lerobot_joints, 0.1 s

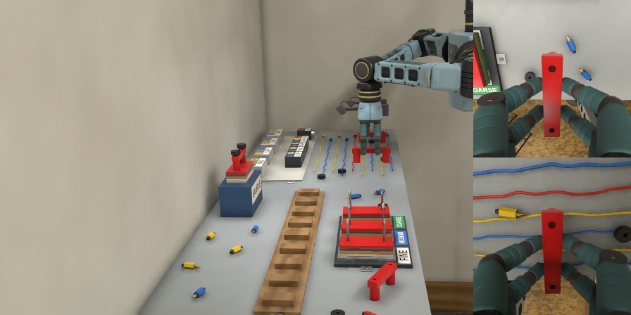R joints 102 78 -118 128 -99 75 -37, 364 -292 68, 0 0 -100, -4 -100 0, 14, tips 19 -15 130, 19 15 131, -19 15 131, -19 -15 131. L joints 69 87 -67 124 -89 93 -53, 373 347 159, 0 0 -100, 0 -100 0, 14, tips 19 15 130, 19 -15 131, -19 -15 131, -19 15 131. Torso joints 740. Base. Camera 381 2170 596, 19 -95 -24, -98 -18 -6
{"right_j1.pos": 101.6, "right_j2.pos": 77.8, "right_j3.pos": -118.5, "right_j4.pos": 127.6, "right_j5.pos": -98.8, "right_j6.pos": 74.9, "right_j7.pos": -37.2, "right_grip.pos": 12, "right_thumb_x.pos": 18.6, "right_thumb_y.pos": -14.6, "right_thumb_z.pos": 129.8, "right_index_x.pos": 18.6, "right_index_y.pos": 15.5, "right_index_z.pos": 130.6, "right_middle_x.pos": -18.6, "right_middle_y.pos": 15.4, "right_middle_z.pos": 130.8, "right_ring_x.pos": -18.6, "right_ring_y.pos": -14.7, "right_ring_z.pos": 130.9, "left_j1.pos": 69.5, "left_j2.pos": 87.0, "left_j3.pos": -66.7, "left_j4.pos": 124.3, "left_j5.pos": -89.4, "left_j6.pos": 92.6, "left_j7.pos": -53.1, "left_grip.pos": 12, "left_thumb_x.pos": 18.6, "left_thumb_y.pos": 15.0, "left_thumb_z.pos": 130.2, "left_index_x.pos": 18.6, "left_index_y.pos": -15.2, "left_index_z.pos": 130.5, "left_middle_x.pos": -18.6, "left_middle_y.pos": -14.9, "left_middle_z.pos": 130.7, "left_ring_x.pos": -18.6, "left_ring_y.pos": 15.2, "left_ring_z.pos": 130.7, "t1.pos": 739.9, "forward.pos": 0.0, "left.pos": 0.0, "turn_left.pos": 0.0}

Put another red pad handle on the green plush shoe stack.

{"right_j1.pos": 103.3, "right_j2.pos": 66.6, "right_j3.pos": -116.2, "right_j4.pos": 128.8, "right_j5.pos": -94.8, "right_j6.pos": 75.8, "right_j7.pos": -26.4, "right_grip.pos": 0, "right_thumb_x.pos": 18.5, "right_thumb_y.pos": -0.1, "right_thumb_z.pos": 123.2, "right_index_x.pos": 18.6, "right_index_y.pos": -9.3, "right_index_z.pos": 118.3, "right_middle_x.pos": -18.6, "right_middle_y.pos": -10.3, "right_middle_z.pos": 117.7, "right_ring_x.pos": -18.6, "right_ring_y.pos": 10.8, "right_ring_z.pos": 117.8, "left_j1.pos": 69.0, "left_j2.pos": 86.9, "left_j3.pos": -66.2, "left_j4.pos": 124.3, "left_j5.pos": -89.4, "left_j6.pos": 92.7, "left_j7.pos": -53.1, "left_grip.pos": 0, "left_thumb_x.pos": 18.6, "left_thumb_y.pos": -0.6, "left_thumb_z.pos": 123.4, "left_index_x.pos": 18.6, "left_index_y.pos": 9.3, "left_index_z.pos": 118.4, "left_middle_x.pos": -18.6, "left_middle_y.pos": 9.5, "left_middle_z.pos": 117.7, "left_ring_x.pos": -18.6, "left_ring_y.pos": -9.4, "left_ring_z.pos": 118.5, "t1.pos": 739.7, "forward.pos": 0.0, "left.pos": 0.2, "turn_left.pos": 0.0}
